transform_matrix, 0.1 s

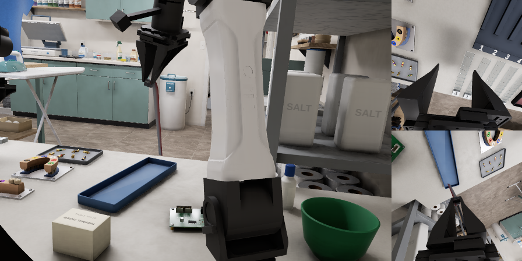R 380 -114 1039, 25 14 -96, 26 94 20, 16. L 397 295 923, -11 -4 -99, -4 100 -3, 75. Camera -264 -256 1093, 97 6 -23, 8 -99 7
right matrix: -0.932 0.258 0.254 0.380 0.299 0.944 0.138 -0.114 -0.204 0.205 -0.957 1.039; gripper: 0.016
left matrix: -0.993 -0.045 -0.114 0.397 -0.041 0.999 -0.036 0.295 0.115 -0.031 -0.993 0.923; gripper: 0.075

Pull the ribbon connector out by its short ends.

right matrix: -0.931 0.262 0.256 0.383 0.304 0.942 0.143 -0.108 -0.203 0.211 -0.956 1.038; gripper: 0.006
